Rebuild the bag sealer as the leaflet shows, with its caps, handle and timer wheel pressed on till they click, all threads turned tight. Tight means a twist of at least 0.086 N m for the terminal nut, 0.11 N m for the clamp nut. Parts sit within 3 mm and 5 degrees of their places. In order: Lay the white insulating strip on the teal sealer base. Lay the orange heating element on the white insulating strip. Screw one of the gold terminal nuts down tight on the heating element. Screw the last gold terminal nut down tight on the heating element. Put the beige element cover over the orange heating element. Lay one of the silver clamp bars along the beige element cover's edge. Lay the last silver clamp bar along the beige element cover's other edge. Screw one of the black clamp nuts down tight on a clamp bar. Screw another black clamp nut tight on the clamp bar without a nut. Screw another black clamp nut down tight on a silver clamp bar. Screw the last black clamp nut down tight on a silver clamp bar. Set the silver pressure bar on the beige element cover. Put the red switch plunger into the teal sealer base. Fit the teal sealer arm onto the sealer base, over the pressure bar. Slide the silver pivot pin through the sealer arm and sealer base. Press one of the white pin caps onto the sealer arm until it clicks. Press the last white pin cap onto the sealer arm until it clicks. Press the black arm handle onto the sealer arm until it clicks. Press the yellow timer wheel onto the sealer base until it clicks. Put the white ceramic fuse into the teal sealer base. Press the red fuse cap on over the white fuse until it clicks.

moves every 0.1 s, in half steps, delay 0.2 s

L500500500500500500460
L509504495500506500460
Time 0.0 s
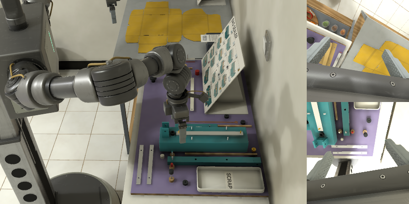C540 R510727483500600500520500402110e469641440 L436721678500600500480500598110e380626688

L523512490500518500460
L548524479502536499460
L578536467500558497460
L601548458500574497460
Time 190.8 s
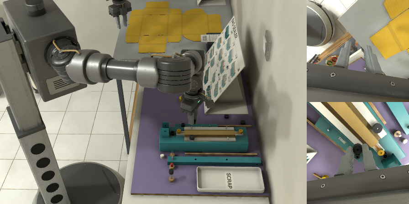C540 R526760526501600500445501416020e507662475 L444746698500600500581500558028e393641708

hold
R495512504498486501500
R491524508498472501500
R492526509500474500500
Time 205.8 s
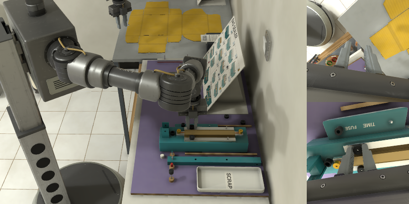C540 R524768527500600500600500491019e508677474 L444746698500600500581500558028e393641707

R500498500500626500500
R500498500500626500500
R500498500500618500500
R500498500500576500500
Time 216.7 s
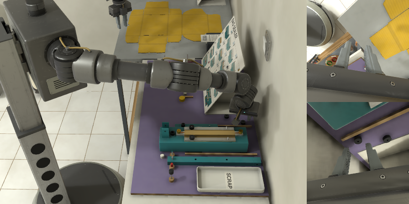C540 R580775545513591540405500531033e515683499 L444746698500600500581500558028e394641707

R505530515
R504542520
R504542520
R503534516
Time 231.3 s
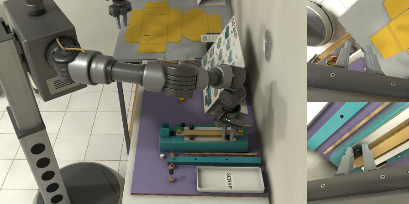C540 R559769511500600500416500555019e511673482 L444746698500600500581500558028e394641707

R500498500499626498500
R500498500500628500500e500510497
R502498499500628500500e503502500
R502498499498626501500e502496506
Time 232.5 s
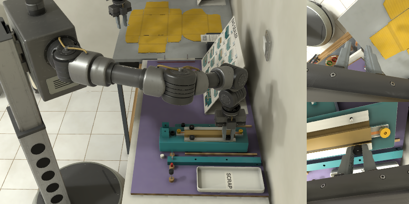C540 R559769511500600500599500488019e510678481 L444746698500600500581500558028e394641707

R499498498500626500500e502500499
R500500500500628500500e501494502
R500500500500626500500
R500500500500626500500
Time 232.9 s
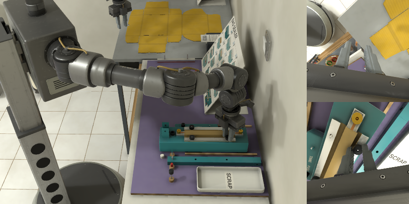C540 R559769511500600500552500415019e510678481 L444746698500600500581500558028e394641707

R499498498500626500500
R499498498500600500500e500508497
R499498498500552500500
R500498500500516500500
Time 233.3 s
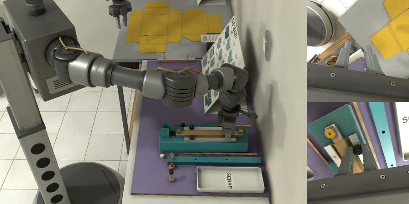C540 R559769511500600500466501406019e510680480 L444746698500600500581500558028e394641707

hold
hold
hold
hold
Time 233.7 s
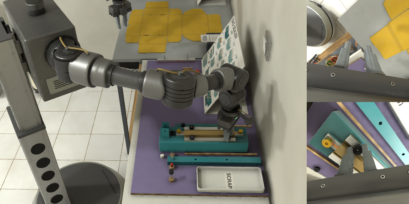C540 R559769511500600501445501416019e510680480 L444746698500600500581500558028e394641707

hold
hold
hold
R500496500500500500510
R500496500500500500507
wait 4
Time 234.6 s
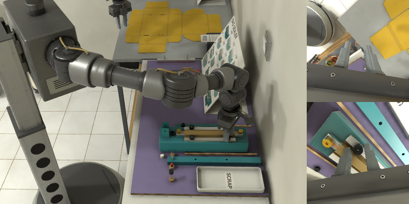C540 R559768511500600501445501416029e510680480 L444746698500600500581500558028e394641707

R500502500498472501500
R500500500500426500500
R500500500500390500500
R499498498500376500500e500480503
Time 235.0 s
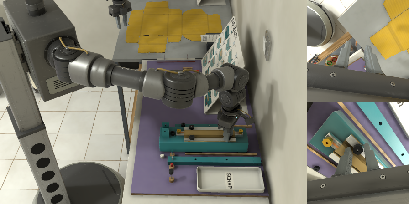C540 R559768511500600500451500413026e510680480 L444746698500600500581500558028e394641707

R497500500500374500500
R498498501500372500500
R500500500500374500500
R500500500500374500500e504476507
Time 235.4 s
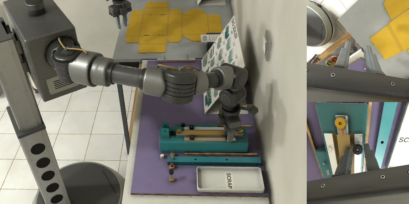C540 R559768511500600500531500405026e510677481 L444746698500600500581500558028e394641707

R500500500500376500500
R500498500500372500500
R500500500502374499500e500494497
R500500500502374499500e499500496
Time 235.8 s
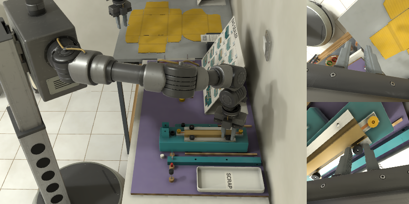C540 R559768511500600500594500465026e511673483 L444746698500600500581500558028e394641707

R499502498500376500500
R500500500499374498500e500502500
R500498500499374498500
R499500498500374500500e500502494
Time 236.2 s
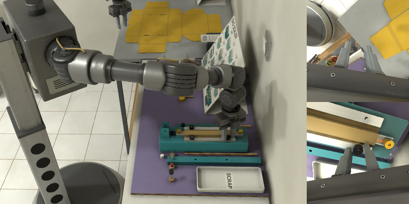C540 R559768511500600500586500551026e511672483 L444746698500600500581500558028e394641707

R501498502500374500500
R499500498500374500500e500500497
R500498500500374500500e500504494
R499500498500374500500
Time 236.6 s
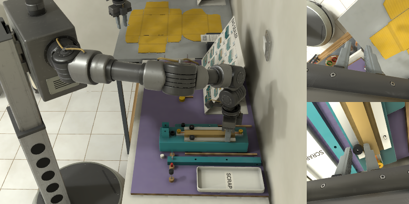C540 R559768511500600500513500599026e511672483 L444746698500600500581500558028e394641707

R500500500500376500500e500502500
R501498502500374500500
R499500498500400500474e499506496
R500500500500446500500
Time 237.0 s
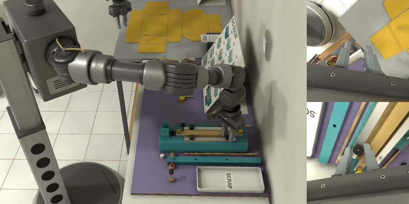C540 R559768511500600500431500572026e511672483 L444746698500600500581500558028e394641707

R499500498
hold
hold
hold
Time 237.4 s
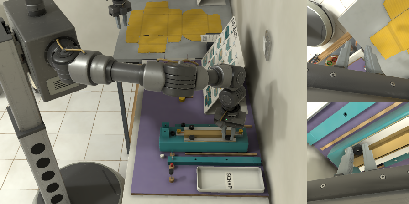C540 R559768511500600500406500535020e511672482 L444746698500600500581500558028e393641707

R500500500500526500500
R500500500500574500500
R500500500500610500500
R500500500500624500500
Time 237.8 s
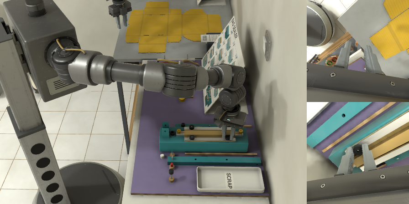C540 R559768511500600500412500547019e511673482 L444746698500600500581500558028e393641707

R500500500502628499500
R500500500502626499500
R500500500500628500500e500504500
R500500500500628500500
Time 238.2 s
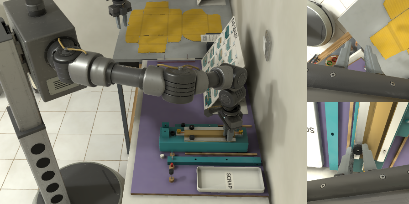C540 R558768511500600500479500598019e510677481 L444746698500600500581500558028e393641707

R502500499500626500500e501498502
R502498499500624500500
R502498499500626500500e501496502
R502498499500628500500
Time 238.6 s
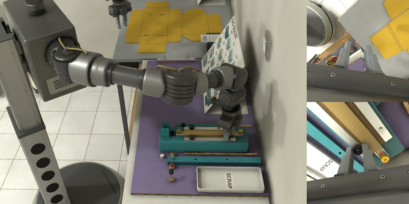C540 R559768511500600500563500577019e510678481 L444747698500600500581500558028e394641707

R502498499500626500500e501496502
R500498497500628500500
R499498498500626500500e502492499
R499498498500626500500
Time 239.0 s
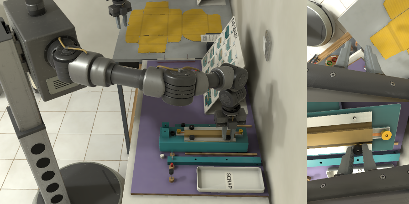C540 R559768511500600500600500498019e510678481 L444747698500600500581500558028e394641707

R499498498500626500500e503496500
R499498498500626500500
R499498498500626500500e503496500
R499498498501626502500
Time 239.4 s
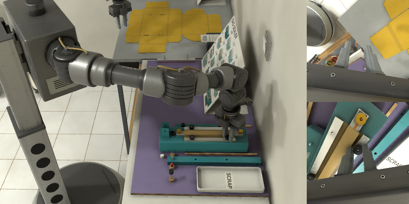C540 R559768511500600500561500420019e510678480 L444746698500600500581500558028e394641707

R499498498501624502500e503504500
R497498500501626502500
R497498500500600500500
R497498500500552500500
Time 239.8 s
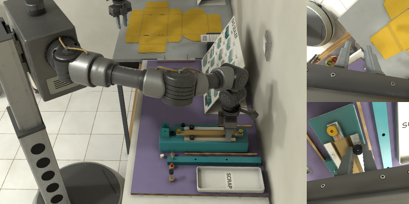C540 R559768511500600500477500403019e510679480 L444746698500600500581500558028e394641707

R498498501500514500500
hold
hold
R497498500500498500510
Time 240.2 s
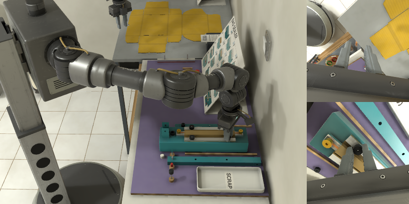C540 R559768511500600500444500417019e510680480 L444746698500600500581500558028e394641707

R497498500500498500507
hold
hold
R500500500500492500500
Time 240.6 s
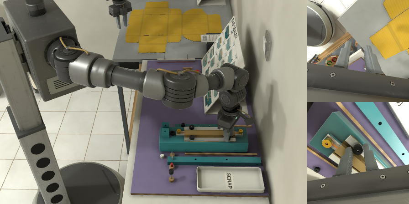C540 R559768511500600500445500417026e510680480 L444746698500600500581500558028e394641707

R501500502500450500500
R501500502500406500500
R500500500500380500500e504478505
R500498500500376500500
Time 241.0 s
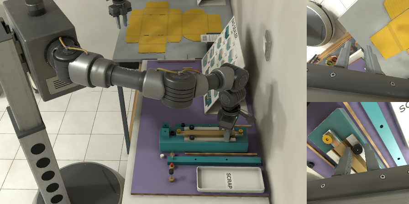C540 R559768511500600500466500406026e510680480 L444746698500600500581500558028e394641707

R500498500500374500500
R499500498500374500500
R499500498500374500500
R500500500500374500500e502478509
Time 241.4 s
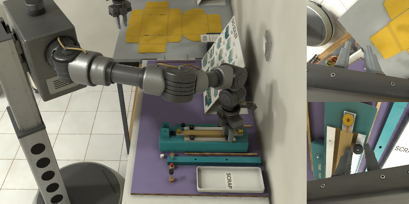C540 R559768511500600500551500414026e511676481 L444746698500600500581500558028e394641707

R500498500500374500500
R500498500499374498500
R500500500499374498500e502494499
R500500500500374500500e500504500
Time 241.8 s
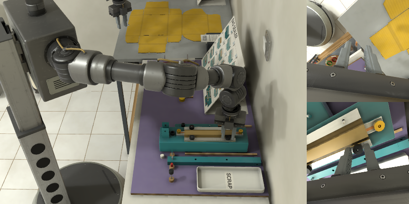C540 R559768511500600500599500486026e511673482 L444746698500600500581500558028e394641707

R499500498500376500500
R500500500500374500500e500502500
R500498500500372500500
R500500500500374500500e502498499
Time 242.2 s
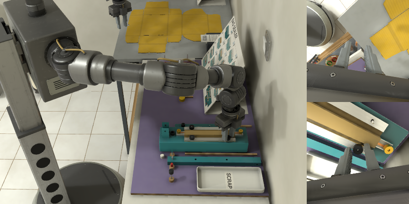C540 R559768511500600500573500568026e511672483 L444746698500600500581500558028e393641707

R500500500500374500500e500504497
R499500498500374500500
R500500500500374500500e500504500
R500498503502374499500
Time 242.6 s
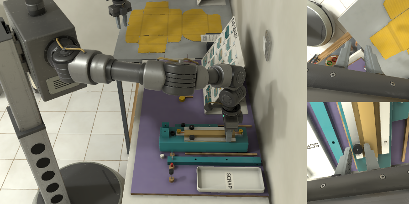C540 R559768511500600500492500600026e511672483 L444747698500600500581500558028e394641707

R499500498500374500500e500498497
R500500500500374500500e500504500
R500500500500374500500
R500500500500382500474e500502500
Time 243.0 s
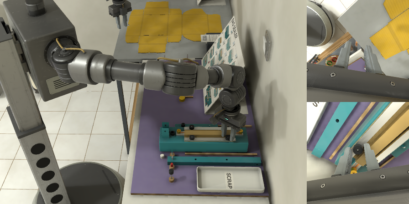C540 R559768511500600500417500556026e511671482 L444746698500600500581500558028e394641707

R500498500500424500500
hold
R500500500500494500500
hold
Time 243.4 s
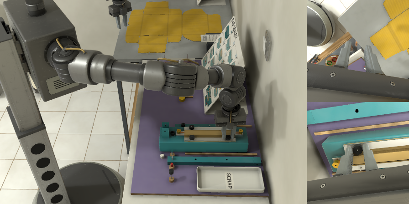C540 R559768511500600500400500492019e511672483 L444746698500600500581500558028e394641707

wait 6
R498502501
hold
hold
R500502500500550500500
R498502501500600500500
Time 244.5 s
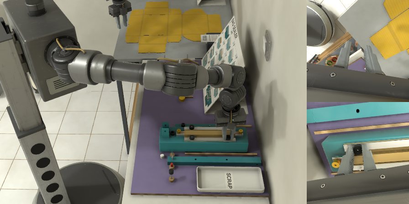C540 R559768511500600500400500492019e511672483 L444746698500600500581500558028e394641707

R498502501500624500500
R500502500500626500500
R500502500502626499500
R500502500502628499500
